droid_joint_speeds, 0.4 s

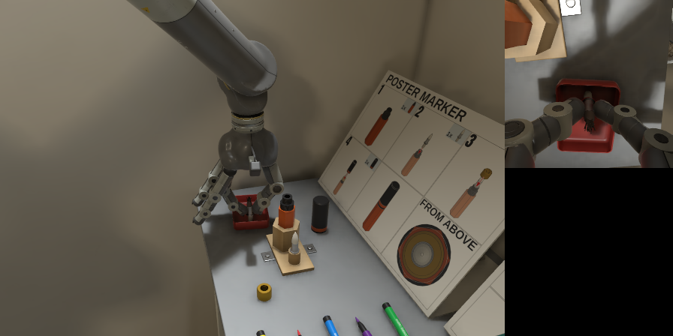R joints 2 52 23 86 -40 56 -150, 668 145 46, 0 0 -100, -97 26 0, 7, tips 0 -17 175, 30 103 173, 0 14 178, -30 107 171. Torso joints 721. Camera 453 -491 519, 29 82 -50, 94 -34 -2

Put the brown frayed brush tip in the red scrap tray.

[-0.06, 0.06, -0.01, -0.07, -0.01, 0.01, 0.03, 1.00, 0.000, -0.002, 0.002, 0.000, 0.004, -0.004, 0.000, 0.004, 0.002, 0.000, 0.005, -0.003, 0.000]
